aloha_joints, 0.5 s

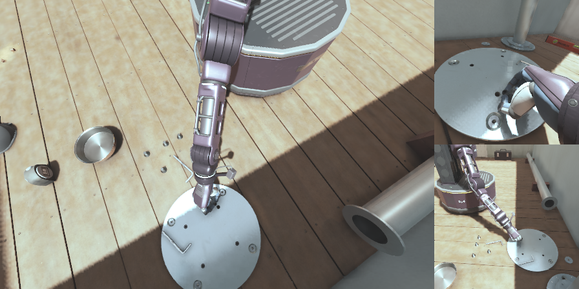R joints 12 26 31 37 37 -16 18, 425 -533 20, 48 14 -87, 34 -94 4, 2, tips 15 28 90, 15 48 91, 5 36 58, -8 35 51, -18 34 46. Torso joints 61. Camera 401 -504 555, -25 18 -95, 59 80 0
[0.206, 0.449, 0.541, 0.652, 0.639, -0.273, 0.315, 0.03, 0.015, 0.028, 0.090, 0.015, 0.048, 0.091, 0.005, 0.036, 0.058, -0.008, 0.035, 0.051, -0.018, 0.034, 0.046, 0.061]

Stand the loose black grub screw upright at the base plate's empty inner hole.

[0.251, 0.477, 0.471, 0.531, 0.856, -0.201, 0.240, 0.00, 0.015, 0.030, 0.089, 0.015, 0.046, 0.090, 0.005, 0.036, 0.057, -0.008, 0.035, 0.051, -0.018, 0.034, 0.046, 0.061]
